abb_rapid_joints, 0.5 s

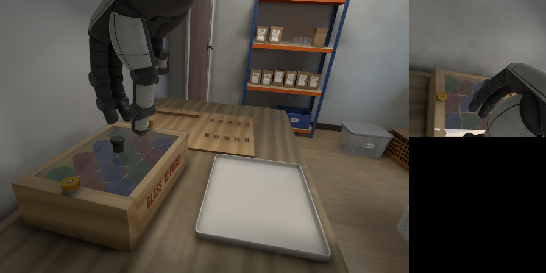R joints -3 19 84 -51 65 46, 731 -53 248, 1 1 -100, 68 -73 -1, 38, tips 21 37 177, 34 96 178, 9 96 178, -14 57 94, -30 55 84. Torso joints 475. Base. Camera 632 285 376, -4 -91 -42, -100 2 6
MoveAbsJ [-2.7,19.3,84.0,-50.8,65.0,46.5], vmax, fine, tool0;
g_MoveTo 37.9;
Set_thumb [21.1,36.7,177.0];
Set_index [33.9,95.6,178.4];
Set_middle [8.5,96.2,177.7];
Set_ring [-13.7,56.9,93.7];
Set_little [-30.2,55.4,84.3];
Set_torso [475.1];
Set_base [0.0,0.0,0.0];

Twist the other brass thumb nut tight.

Stop;
